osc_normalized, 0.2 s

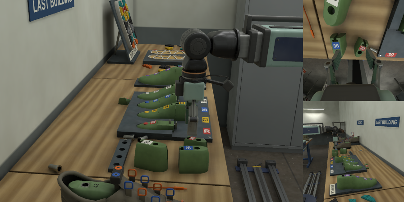R 521 78 105, 0 -1 -100, 8 -100 1, 65. Camera 547 1041 517, 8 -94 -34, -100 -9 2

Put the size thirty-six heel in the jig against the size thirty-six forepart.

[-0.011, 0.148, -0.046, 0.000, 0.000, 0.000, -0.36]
